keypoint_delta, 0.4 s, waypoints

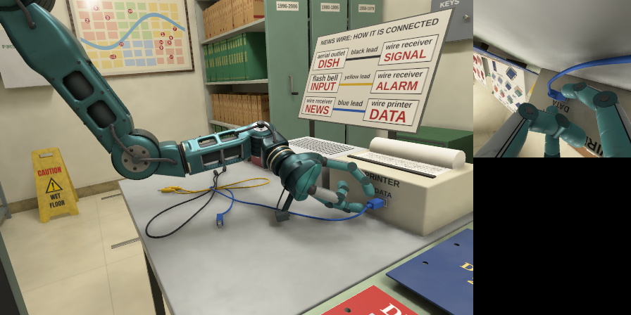R 213 248 508, 85 43 -30, 37 -11 92, 33, tips 0 29 107, 21 12 153, -19 11 152. Base. Camera 298, -2 27 96, 100 8 0

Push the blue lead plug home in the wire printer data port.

R503496490486528506500503503t500500499i501500500m500500500 B500500500
